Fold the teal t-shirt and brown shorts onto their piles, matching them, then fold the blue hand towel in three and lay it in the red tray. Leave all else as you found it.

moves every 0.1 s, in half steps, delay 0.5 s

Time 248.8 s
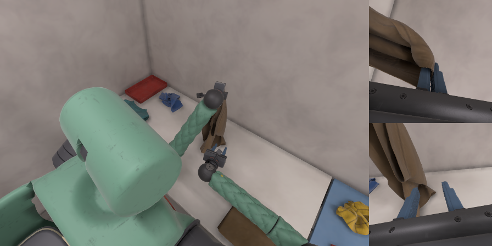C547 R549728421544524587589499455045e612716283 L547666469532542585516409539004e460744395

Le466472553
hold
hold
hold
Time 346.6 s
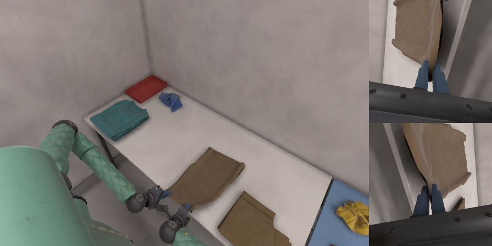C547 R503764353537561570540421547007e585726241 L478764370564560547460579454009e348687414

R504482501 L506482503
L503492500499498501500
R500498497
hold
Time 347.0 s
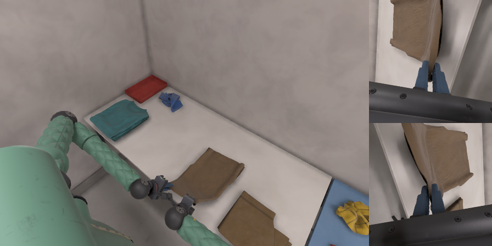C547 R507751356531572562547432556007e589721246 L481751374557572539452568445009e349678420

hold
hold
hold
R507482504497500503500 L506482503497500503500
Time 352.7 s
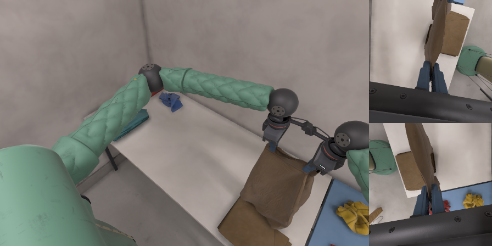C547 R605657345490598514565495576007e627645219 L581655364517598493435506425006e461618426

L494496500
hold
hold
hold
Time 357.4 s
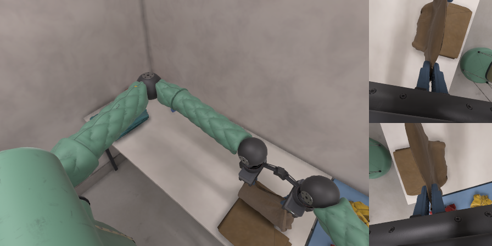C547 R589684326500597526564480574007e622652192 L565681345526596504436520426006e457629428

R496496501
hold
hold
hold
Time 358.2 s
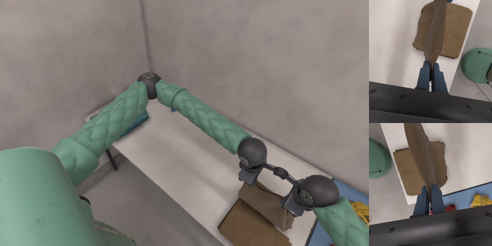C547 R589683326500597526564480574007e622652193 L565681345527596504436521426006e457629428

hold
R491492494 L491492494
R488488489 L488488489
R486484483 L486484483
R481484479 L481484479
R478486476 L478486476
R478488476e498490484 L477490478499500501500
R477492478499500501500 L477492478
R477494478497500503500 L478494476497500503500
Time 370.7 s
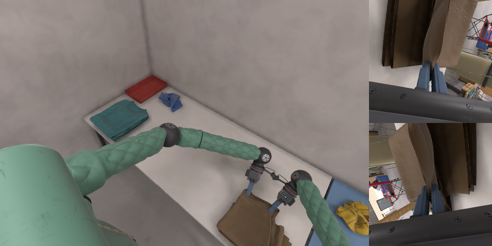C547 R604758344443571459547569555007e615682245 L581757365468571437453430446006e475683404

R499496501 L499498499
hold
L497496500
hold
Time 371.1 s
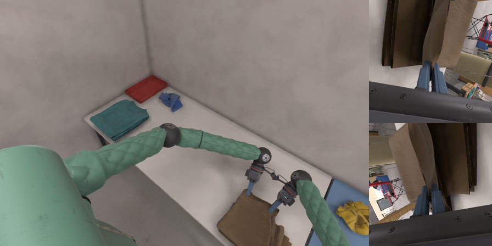C547 R604758344443571459547569555007e615682246 L581757365468571437453430446006e475683404

hold
hold
hold
R500504500499500501500 L499504501
R501510501 L503510503499500501500
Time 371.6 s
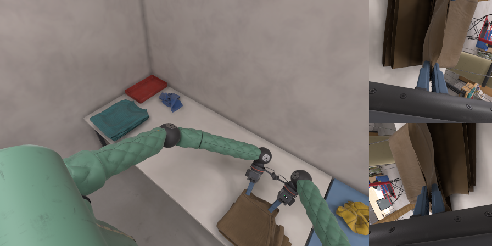C547 R604758344443571459547569555007e615682246 L581757365468571437453431446006e475683403

R504516504497500503500 L504518504497500503500
R506520506 L506522506497500503500
R506524506496500501500 L504526507
R504524504 L503526506499500501500
R503522506499500501500 L503524506499500501500
R504524504 L503524506499500501500
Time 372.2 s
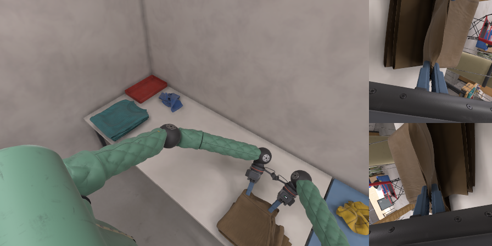C547 R604759345442570459546570554007e614683247 L582758365468570437453430446006e476684402

R501518504 L501518501499500501500
R500512503497500500500 L499512501e536502465
hold
L497498500
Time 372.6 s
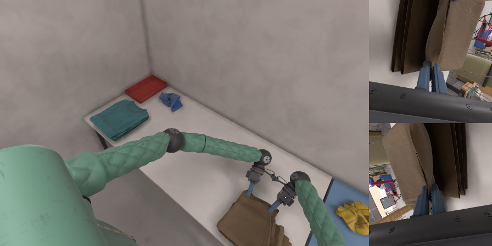C547 R606765346441568457545572553007e612686251 L583765367467569435454428447006e480687398

R497498497501500499500
hold
hold
R496496499500500500505 L496496499500500500510
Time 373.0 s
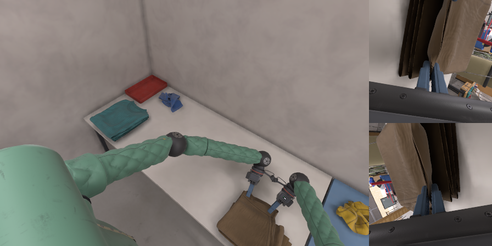C547 R607769347440567456544573552007e611688254 L585769367466567434455427448006e483688394

R496494499500500500510 L494496497500500500511
R496492496 L493494496
R496494496500500500509 L493494496500500500516
R494492497 L493492496
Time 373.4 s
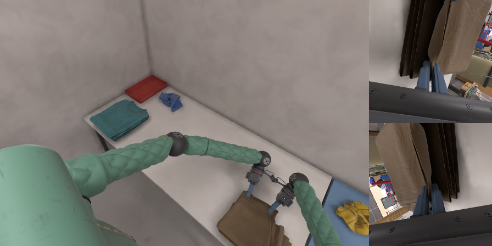C547 R607770347440567456544573552007e611688254 L585769368466568435455427448006e483688394

R494494497
L497494497
R497494500 L497494500
R503492508 L504494507
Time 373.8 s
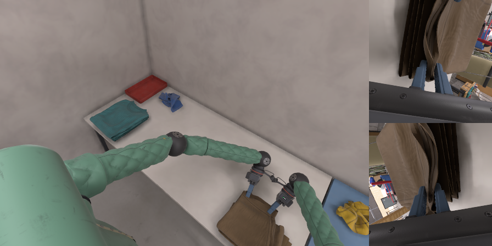C547 R607769346440567456544573552017e611688254 L584769367466568435455427448017e483688394

R510490518 L510492515
R519486527 L517486525
R526484531501500499500e487490562 L523482531501500499500
R526478534504500496500 L526478531504500496500
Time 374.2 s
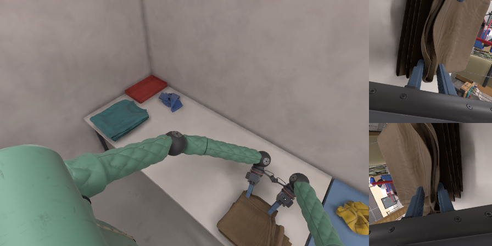C547 R607768346440567456544573552026e611688253 L584768367466567435456427448026e482688395

R523474531507500493500 L523474531507500493500
R520470525508502489500 L517468528513498493500
R519464524510506484500 L512464525517496491500
R517460520512508481500 L505460527520494491500e502464516
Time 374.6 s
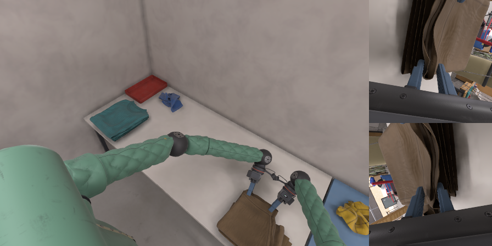C547 R610767349440567456544573552026e610687257 L587767370466567434456427448026e485687393

R517460517511506480500 L496460530520492491500
R516462512510506481500 L491462530520492491500
R516464510511508483500 L486464529518494493500
R514464505510506484500 L484462529517494494500
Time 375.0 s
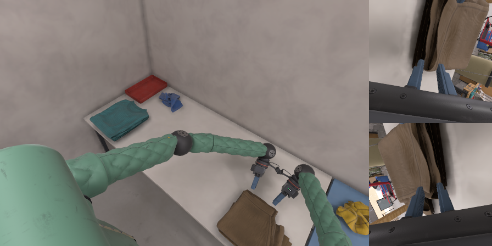C547 R616763356443572460548569555026e611683262 L593763377469572438453432444026e489682392

R510464504508506486500e507480498 L481464526517494494500
R510462501508506486500 L479464527515494493500
R507464498507504487500 L476466524513496496500
R504472499507504490500 L479472519510496496500
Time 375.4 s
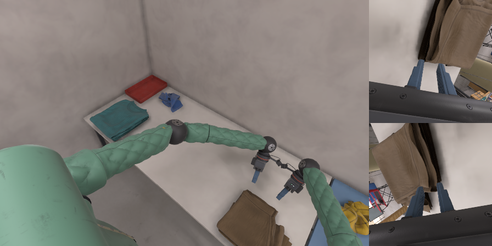C547 R620755360452582469560556557026e615678257 L593755383477582448452444432026e482674403

R501480499504502493500 L486478512506498497500e500486503
R500488500 L490488507503498500500
hold
hold
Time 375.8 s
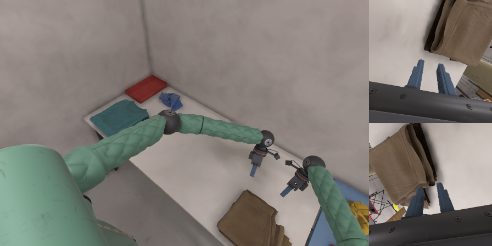C547 R623747361461589477568545557026e618672251 L590747389484589458453456424026e474667412

hold
hold
hold
R496494496
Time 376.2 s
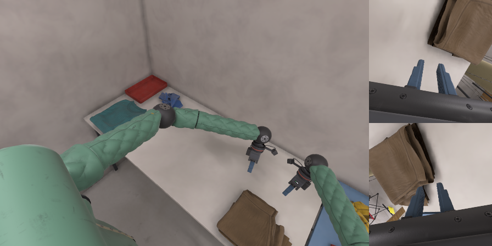C547 R624743361466592480572539558026e619670248 L587743393486592463454461420026e470663416

L496496499
hold
hold
hold
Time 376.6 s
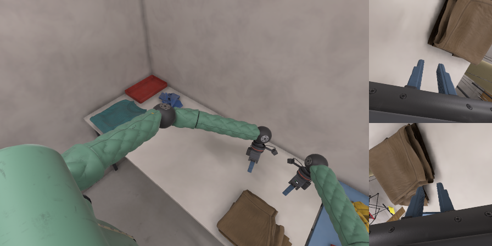C547 R624743361465592480572540558026e619670248 L587743393486592463454461420026e470663416

R487494490508504500503 L496500510504500496500
R478490482517506500506 L496502521510502493503
R471486469523508500500 L493506533515502490500
R465484464527510501504 L492508540517502488500
R461482460531512502500 L491512547518502487500
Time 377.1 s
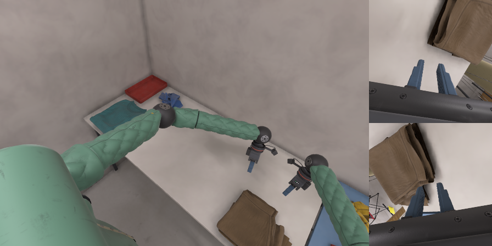C547 R624743361465592480572540558026e619670248 L587743393486592463454461420026e469663416

R460482464533512501504e499504412 L495510545517502486500
R463482464531512499500 L497510547518500487500
R463482464531512502504 L495512548518500487504
R463482464531512502500 L494512544518502487500
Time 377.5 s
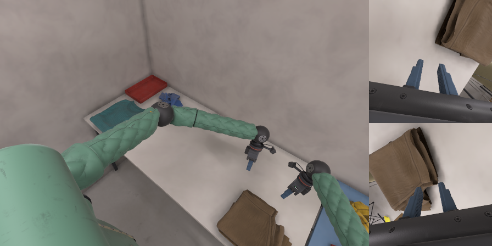C547 R620742356465594494575532559036e621671237 L586745398491595471451470418029e467662418

R463482461531512502504 L492510545518502487500
R464480462530512501500 L494508544518502487500e499500501
R464482462530512501500 L495508543518502487500e499500501
R471484469525510500500 L496506535514500488500e501504499
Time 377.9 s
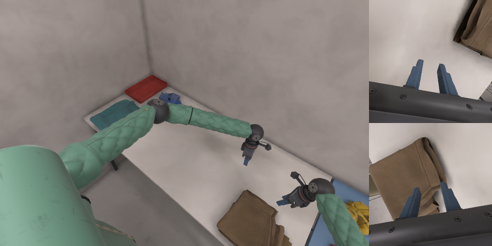C547 R612738348466592519580518558044e621670214 L586748408500599484448486415029e462661421

R478488479517506500500 L496502524510500493503
R487492490 L496500513
R494496497501500501503
R497498500501500501500
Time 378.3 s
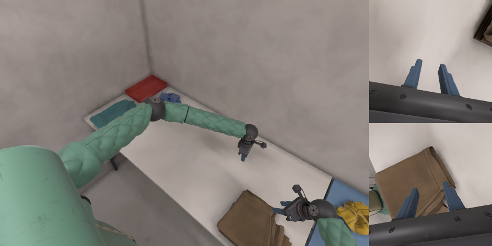C547 R604735340468584543585505553048e618669193 L585751418510599497446503416033e457659424

hold
L497496497501500499500
hold
hold
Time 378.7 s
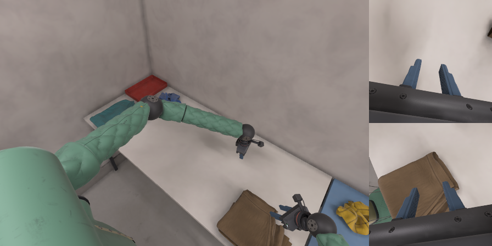C547 R601733336470579553587500550048e615666182 L585752423514599503446510416036e455659425

L497496500
hold
hold
hold
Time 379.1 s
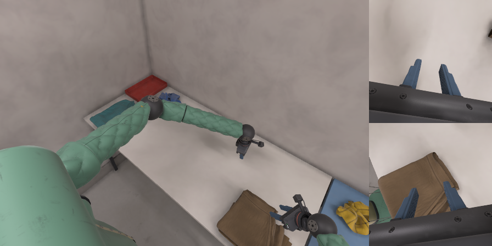C547 R601733336469579553587500550051e615666182 L585752422515599504446511416036e455659425

R497496500
L497498500
R497498500
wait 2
R497496500
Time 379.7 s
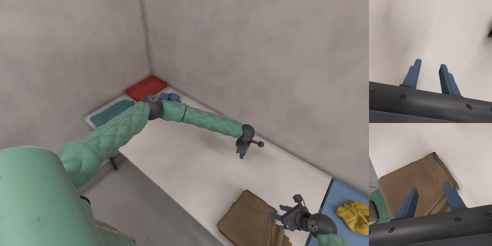C547 R601733336469579553587500550051e615666182 L585752422515599504446511416036e455659425

hold
B502502502
B505506507
B509510511
B512514515
B516519519
B519523524
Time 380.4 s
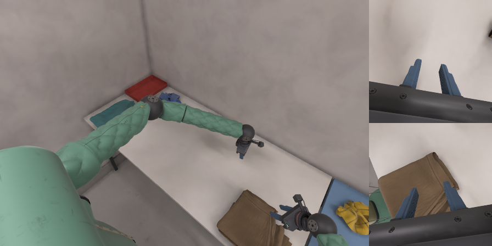C547 R601733336469579553587500550051e615666182 L585752423515599504446511416036e455659425

B521526527
B523528530
B525531533
R497496497 B527534536
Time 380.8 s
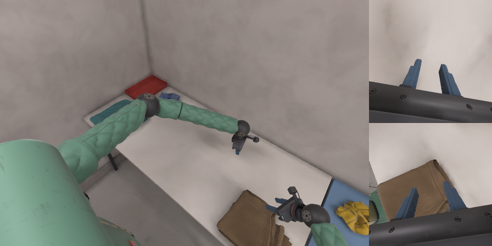C547 R598733346468579552585500552051e616667194 L579752432514599504449511415036e448659431

B528534535
B529535537
B529535537
B528535537
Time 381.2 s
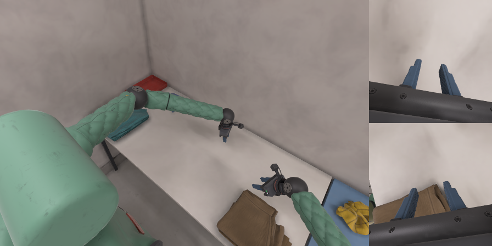C547 R587733373464579550581500559051e618667222 L561752457514599505456511411036e432659445

B527533535
B526531533
B524530531
B521527528
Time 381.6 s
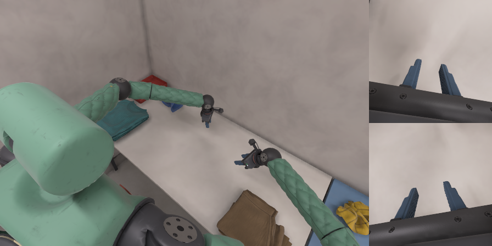C547 R569733408459579545574500567051e616667260 L535752488513599507466511407036e407659462

B518522524
B517519522
B513515517
B509511511
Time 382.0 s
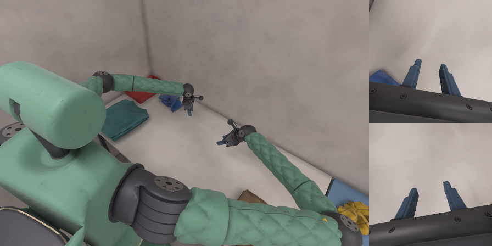C547 R548733439454579541566500575051e611666297 L505752516513599508476511404036e381659477

B506507507
hold
hold
L497498497
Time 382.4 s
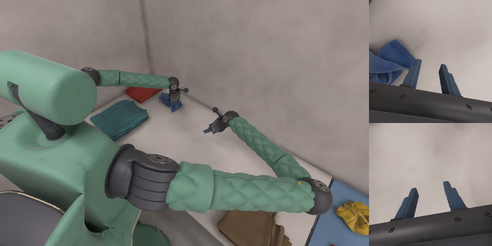C547 R531733461451579537560500580051e604666324 L482752534512599509484511402036e362658485

L494508506499502501500
L493522516
L496534521499502504500
L495542523499504507500
